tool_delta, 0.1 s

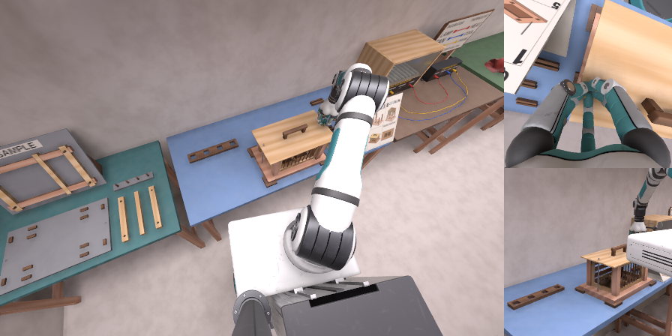R 387 783 730, 0 100 0, -97 0 23, 9, tips 0 -7 146, 10 -2 147, 9 12 145, -8 12 146, -10 -2 148. Base. Camera 1004, 0 87 50, 100 0 0

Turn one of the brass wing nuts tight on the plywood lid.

R502500502500500548492t500514491i477507484m488484487r513482486l523506483
